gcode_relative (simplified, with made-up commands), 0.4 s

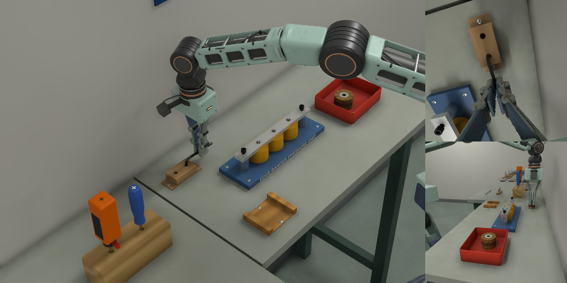R 515 474 48, 2 -6 -100, 94 34 0, 4. Base. Camera -704 1002 1199, 69 -32 -65, -45 -89 -4

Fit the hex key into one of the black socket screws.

G91 G1 X-0.3 Y1.7 Z23.9 A-3.1 B-1.1 C0.0 S0.2
